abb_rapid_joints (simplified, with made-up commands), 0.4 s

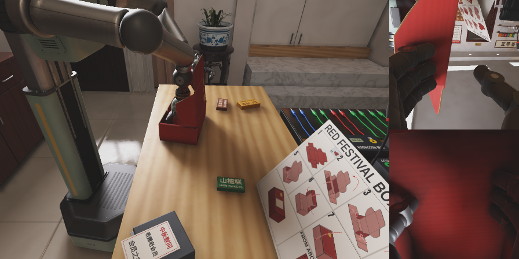R joints 87 11 -116 94 -63 -4 -5, 465 -29 20, -1 0 -100, -100 4 1, 85, tips 0 -52 145, 23 51 147, 0 51 147, -23 51 147. L joints 68 66 -114 101 24 35 -24, 529 154 181, 34 -94 -8, 94 34 1, 44, tips 0 32 145, 23 -30 146, 0 -29 147, -23 -28 146. Torso joints 733. Base. Camera 619 -817 586, -10 81 -58, 99 15 3
T_ROB_R: MoveAbsJ [87.4,11.3,-116.3,93.7,-63.4,-3.8,-5.5], v10, fine, tool0;
T_ROB_R: g_MoveTo 85.4;
T_ROB_R: Set_thumb [0.0,-52.4,145.1];
T_ROB_R: Set_index [23.0,50.8,146.7];
T_ROB_R: Set_middle [0.0,50.7,146.6];
T_ROB_R: Set_ring [-23.0,50.8,146.6];
T_ROB_L: MoveAbsJ [67.9,65.8,-113.7,101.0,24.1,35.4,-24.2], v10, fine, tool0;
T_ROB_L: g_MoveTo 43.6;
T_ROB_L: Set_thumb [0.0,32.4,144.6];
T_ROB_L: Set_index [23.0,-29.9,146.3];
T_ROB_L: Set_middle [0.0,-28.9,146.6];
T_ROB_L: Set_ring [-23.0,-28.4,146.3];
Set_torso [733.1];
Set_base [0.0,0.0,0.0];

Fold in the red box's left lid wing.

T_ROB_R: MoveAbsJ [86.2,11.3,-117.1,93.0,-62.0,-4.9,-6.2], v20, fine, tool0;
T_ROB_R: g_MoveTo 84.2;
T_ROB_R: Set_thumb [0.0,-53.4,145.2];
T_ROB_R: Set_index [23.0,48.5,147.7];
T_ROB_R: Set_middle [0.0,48.5,147.2];
T_ROB_R: Set_ring [-23.0,48.6,147.1];
T_ROB_L: MoveAbsJ [70.6,60.4,-113.6,94.6,18.8,46.3,-22.7], v80, fine, tool0;
T_ROB_L: g_MoveTo 6.0;
T_ROB_L: Set_thumb [0.0,4.0,135.3];
T_ROB_L: Set_index [23.0,-14.1,143.3];
T_ROB_L: Set_middle [0.0,-14.0,143.2];
T_ROB_L: Set_ring [-23.0,-14.3,142.8];
Set_torso [732.0];
